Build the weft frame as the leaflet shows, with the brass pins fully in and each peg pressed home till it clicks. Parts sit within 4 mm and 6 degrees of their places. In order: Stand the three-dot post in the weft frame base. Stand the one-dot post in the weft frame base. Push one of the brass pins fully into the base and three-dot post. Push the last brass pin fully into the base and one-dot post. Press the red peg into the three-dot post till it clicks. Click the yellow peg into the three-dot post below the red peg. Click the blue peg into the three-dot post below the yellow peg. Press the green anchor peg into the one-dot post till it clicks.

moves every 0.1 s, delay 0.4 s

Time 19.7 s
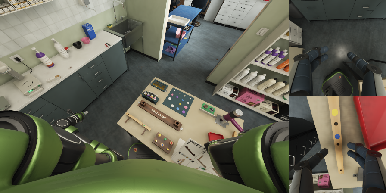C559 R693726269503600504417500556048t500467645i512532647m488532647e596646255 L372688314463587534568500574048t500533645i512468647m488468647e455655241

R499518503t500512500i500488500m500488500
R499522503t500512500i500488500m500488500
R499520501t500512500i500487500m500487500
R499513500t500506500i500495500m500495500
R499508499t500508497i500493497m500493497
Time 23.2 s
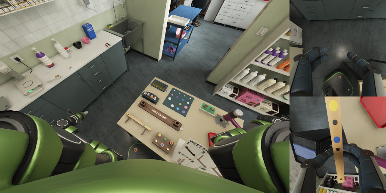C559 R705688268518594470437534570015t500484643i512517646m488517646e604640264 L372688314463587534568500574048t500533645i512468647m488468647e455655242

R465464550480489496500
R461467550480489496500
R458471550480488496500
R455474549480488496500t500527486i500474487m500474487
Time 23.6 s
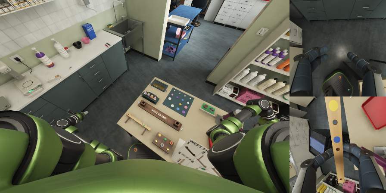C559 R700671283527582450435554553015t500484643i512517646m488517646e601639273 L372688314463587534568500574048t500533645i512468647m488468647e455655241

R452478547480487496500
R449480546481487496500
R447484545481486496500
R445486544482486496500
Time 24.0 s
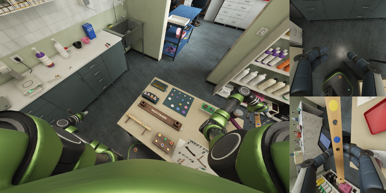C559 R688659300539567437433568530015t500484643i512517646m488517646e593640280 L373688314463587534568500574048t500533645i512468647m488468647e455655241

R443491541481485496500
R442493539482485496500
R440495537482484497500
R439497536483484497500
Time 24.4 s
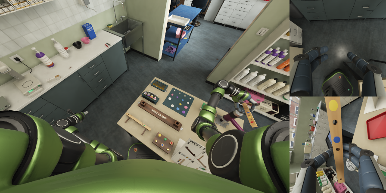C559 R671652316553549431434575503015t500484643i512517646m488517646e582643283 L373688314463587534568500574048t500533645i512468647m488468647e455655241

R437499533483483498500
R437501531483483498500
R436503528483482498500
R435504527484482498500
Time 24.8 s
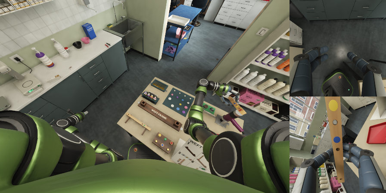C559 R652649330567531433440576475015t500484643i512517646m488517646e572646283 L373688314463587534568500574048t500533645i512468647m488468647e456655241

R434505525485482499500
R434505523485481499500
R434507521486481498500
R434508519486480498500
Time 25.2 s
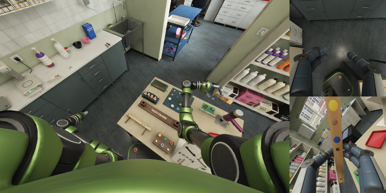C559 R631649342581517443449569449015t500484643i512517646m488517646e562649279 L373688314463587534568500574048t500533645i512468647m488468647e456655241

R433509517487480497500t500526487
R433510515488479497500
R433510513489479497500
R433511511489479496500
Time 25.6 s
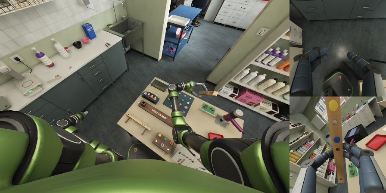C559 R609651351592506460465559427015t500484643i512517646m488517646e555651274 L373688314463587534568500574048t500533645i512468647m488468647e456655241

R433512509490479496500
R433513507490478495500
R433514504491478495500
R433514503491478495500
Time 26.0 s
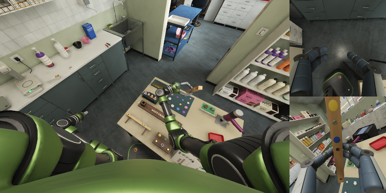C559 R586654357599498484486548413015t500484643i512516646m488516646e550653268 L373688314463587534568500574048t500533645i512468647m488468647e456655241

R433516501491478495500
R434517500491478496500
R435519499491478496500
R436520498490478496500
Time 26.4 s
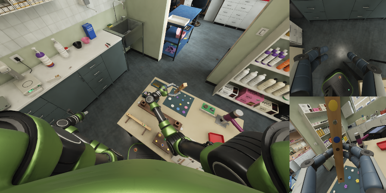C559 R563658361599492509512537408015t500484643i512516646m488516646e547654263 L373688314463587534568500574048t500533645i512468647m488468647e456655241

R437523497490478496500
R438525497489478497500
R439527498488478498500
R441528499488479499500
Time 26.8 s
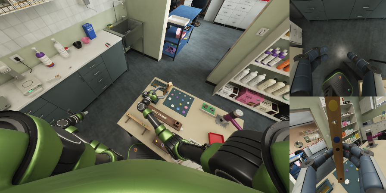C559 R539664362593489536537526411015t500484643i512516646m488516646e545654259 L373688314463587534568500574048t500533645i512468647m488468647e456655241

R445529499487480500500
R450528500488482500500
R461524501489486500500
R472518501492490501500
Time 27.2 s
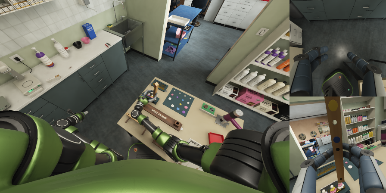C559 R517672362580491559560513421015t500484643i512516646m488516646e542654257 L373688314463587534568500574048t500533645i512468647m488468647e456655241

R484511500495494501500
R492505500
hold
R500500499499499500500
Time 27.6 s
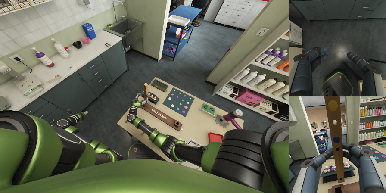C559 R499682362566500575575503434015t500484643i512516646m488516646e539654257 L373689314463587534568500574048t500533645i512468647m488468647e456655241

hold
hold
hold
hold
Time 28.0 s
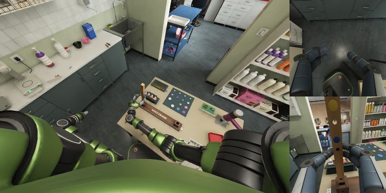C559 R495685363562504579579500438015t500484643i512516646m488516646e538653258 L373689314463587534568500574048t500533645i512468647m488468647e456655241

hold
R502499499t500526488i500473487m500473487
R503499499
hold
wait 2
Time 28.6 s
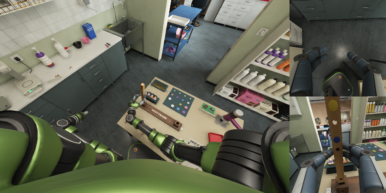C559 R495686363561505579579500439015t500484643i512516646m488516646e538653258 L373689314463587534568500574048t500533645i512468647m488468647e456655241

R502502499500499500500
R503506500500498501500
R503509500500497501500
R503510500500497501500
R503510500
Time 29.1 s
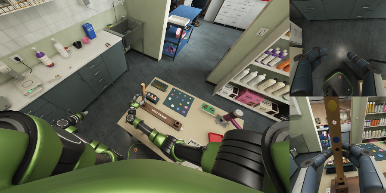C559 R495686363561505579579500439016t500483644i512515646m488516646e539653258 L373688314463587534568500574048t500533645i512468647m488468647e456655241

R502512500500499500500
R501515500
R501520499
R501523499
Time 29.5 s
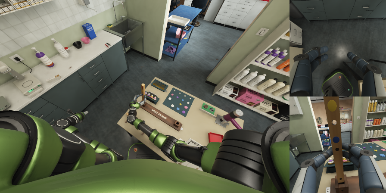C559 R496688363559505581581500441016t500483644i512515646m488516646e540654257 L373689314463587534568500574048t500533645i512468647m488468647e456655241

R501524499
R501520499
R501515499
R501510499
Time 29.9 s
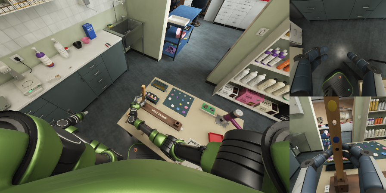C559 R496693364558505581581500442016t500483644i512515646m488516646e538653259 L373689314463587534568500574048t500533645i512468647m488468647e456655241

R501506499
hold
hold
hold
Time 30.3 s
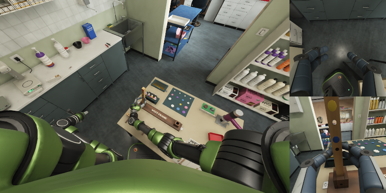C559 R496701363558505581581500442016t500483644i512515646m488516646e535652262 L373689314463587534568500574048t500533645i512468647m488468647e456655241

Rt500521491i500480491m500480491
R501501498t500507498i500493498m500493498
R498500494t500499500i500501500m500501500
R493500487t500498500i500502500m500502500
R486499477500501502500t500497500i500503500m500503500
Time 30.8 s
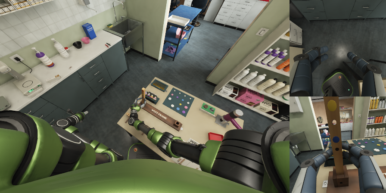C559 R496702364558505581581500442016t500483644i512515646m488516646e533651263 L373689314463587534568500574048t500533645i512468647m488468647e456655242

R480498469499502505500t500497500i500504500m500503500
R481497470498505511500t500487500i500513500m500513500
R486498477497507517500i500513500m500513500
R491499483497509520500t500491500
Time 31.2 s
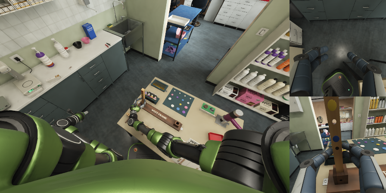C559 R494702361558505581581500442021t500480645i512518646m488518646e533651262 L373689314463587534568500574048t500533645i512468647m488468647e456655241

R494499486496510522500t500496501
R495500486496510522500
R496501486496510522500
R496501485496510521500
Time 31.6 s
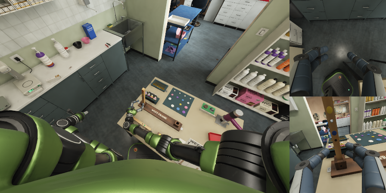C559 R489702353561515578577510437044t500469645i512529646m488529646e532652259 L373688314463587534568500574048t500533645i512468647m488468647e456655242

R496501485496510521500
R496502484497510521500
R497502485497510522500
R497503485496510522500
